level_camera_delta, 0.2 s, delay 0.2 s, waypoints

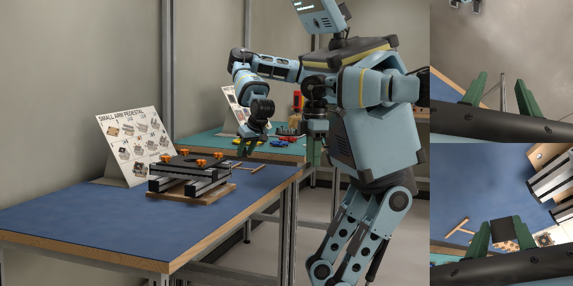R 119 400 2054, -28 87 40, -82 0 -57, 39. L 283 314 1510, 0 100 0, 13 0 -99, 48. Base. Camera 525, 0 17 98, 100 -1 0

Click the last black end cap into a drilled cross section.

R480500390518446519490 L500500500500500500500 B500500500
